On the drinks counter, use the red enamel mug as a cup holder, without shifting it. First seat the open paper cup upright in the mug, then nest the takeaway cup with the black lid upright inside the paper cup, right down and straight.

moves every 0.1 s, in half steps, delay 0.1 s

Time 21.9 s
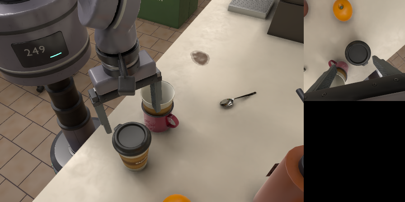C548 R486609331503600502410503456105e444491379

R496524483495500504500
R499514494
hold
hold
hold
R500510500
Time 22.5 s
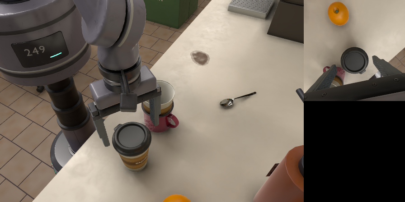C548 R485613328500600500410500456105e445496376

R500520500
R498528499
R499532497
R500528500
R500518500
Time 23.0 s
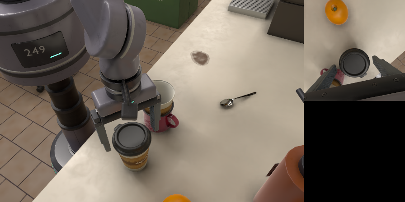C548 R485619327500600500410500456105e446499374

R500508500
hold
hold
R500500500500500500496
hold
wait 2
